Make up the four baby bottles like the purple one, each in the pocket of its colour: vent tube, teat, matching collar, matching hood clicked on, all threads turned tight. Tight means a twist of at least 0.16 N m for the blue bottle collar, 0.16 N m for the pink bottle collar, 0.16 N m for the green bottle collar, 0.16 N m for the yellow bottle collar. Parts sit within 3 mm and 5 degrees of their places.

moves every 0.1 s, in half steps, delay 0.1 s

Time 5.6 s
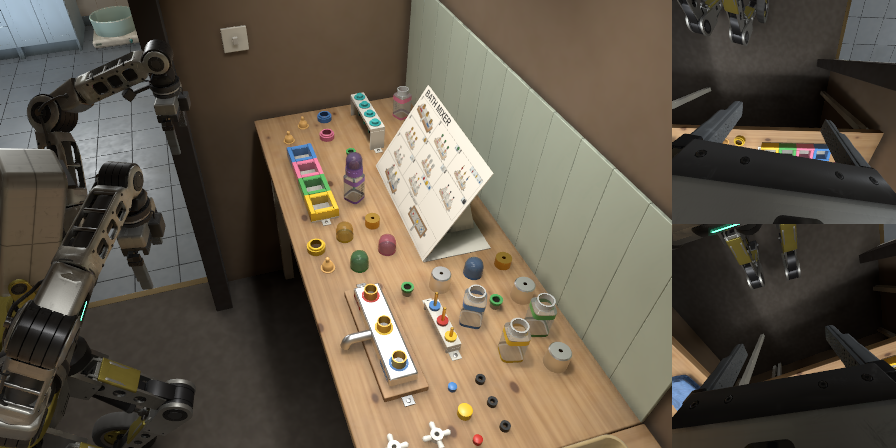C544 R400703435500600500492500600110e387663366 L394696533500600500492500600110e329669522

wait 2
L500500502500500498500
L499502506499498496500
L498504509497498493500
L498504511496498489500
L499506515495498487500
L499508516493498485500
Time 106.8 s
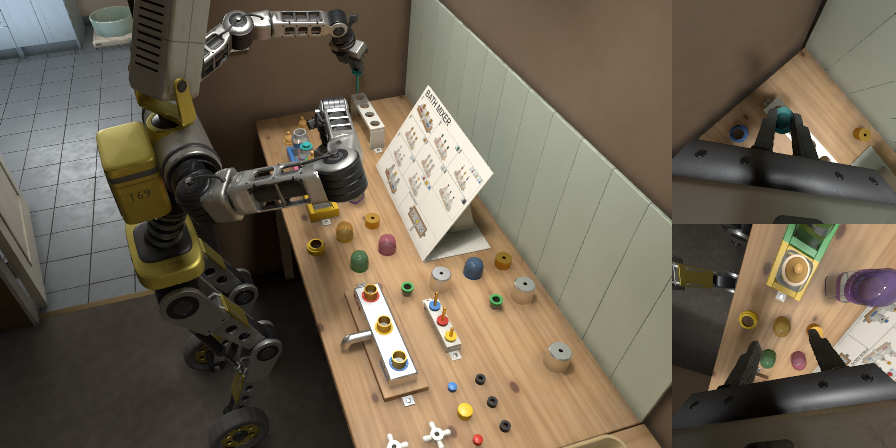C544 R490729518500600501547499588066e495663447 L506716658528587540582500443021e420662621

R438574422498426500500 L428466412498454500500
R439588446498434500500 L425480406500450500500
R453588468500450500500 L422488403500446502500
R473574485500468500500 L422494403498444502500
R489554494498482500500 L422498401498442500500e499470484
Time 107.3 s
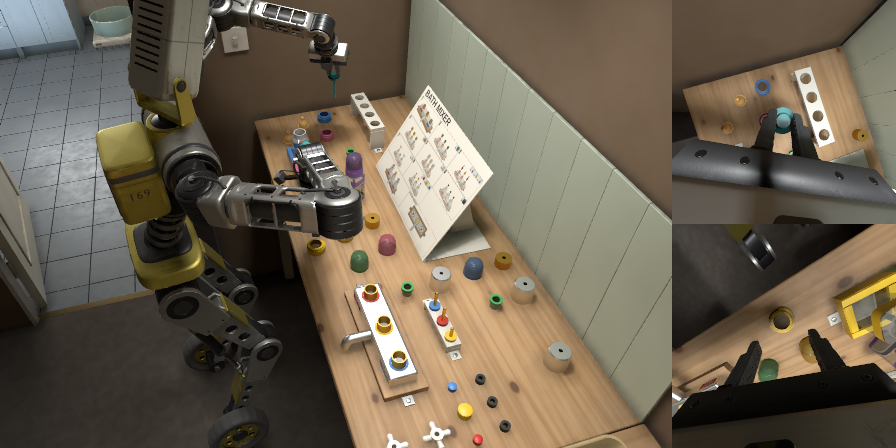C544 R477748506500600500498500600066e494673438 L488710636510587548598500481021e412653623

R496530499498492500500 L422504401498444500500e503470481
R500512500500498500500 L422508401498448502500
L428512408498458502500
L438514422498466502500
L457518443498478502500
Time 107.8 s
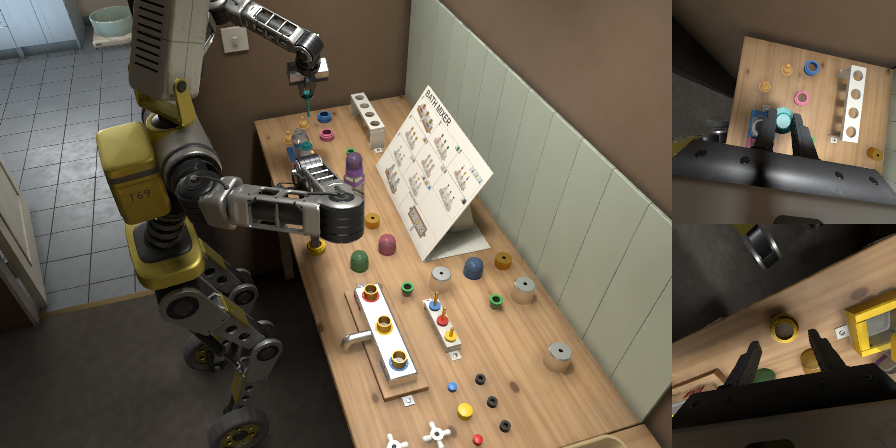C544 R476754505500600500492500600066e495677439 L467712610488588547597499525021e412647619

L473522462498488500500
L486518480498494500500
hold
hold
L502502500
hold
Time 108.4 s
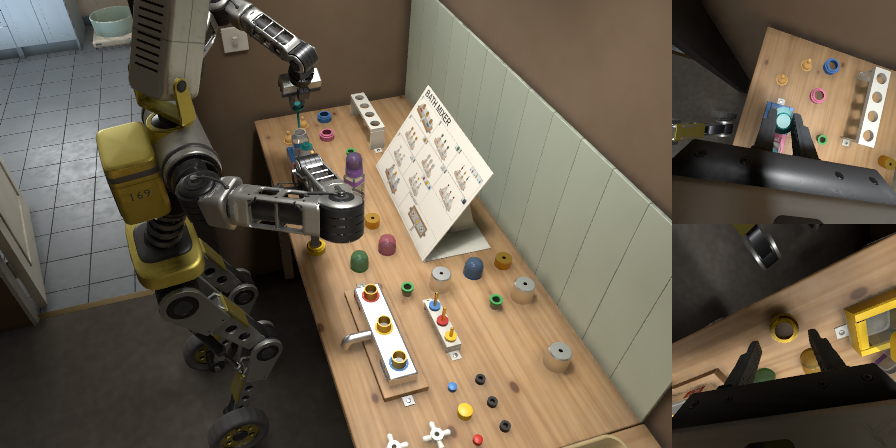C544 R477754505500600500492500600066e495676439 L462715604484588545594500534021e414647618

hold
hold
R500514500 L500516500e504498497
R502530500 L500534500
R502544500 L500558500
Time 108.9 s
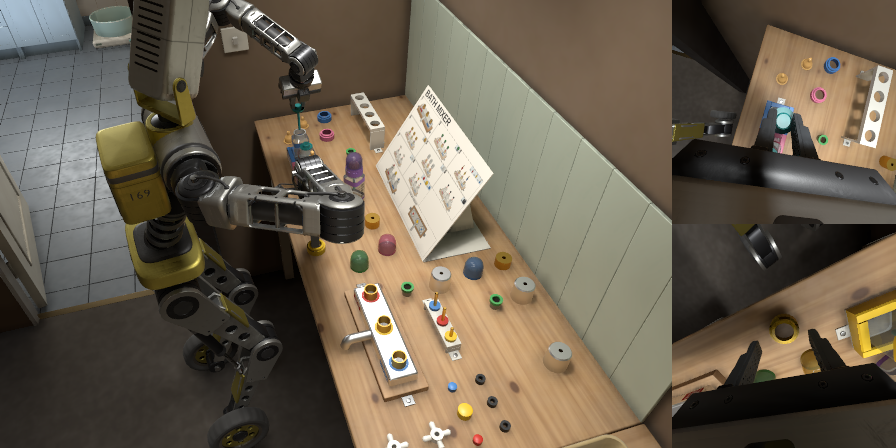C544 R477757505500600500492500600066e495678440 L462719604484588545594500534021e415648618

R500550500 L500574500
R500544500 L500572500
R500532500e503512507 L500560500
R500518500e503502506 L500540500
R500508502500500500480 L500524500
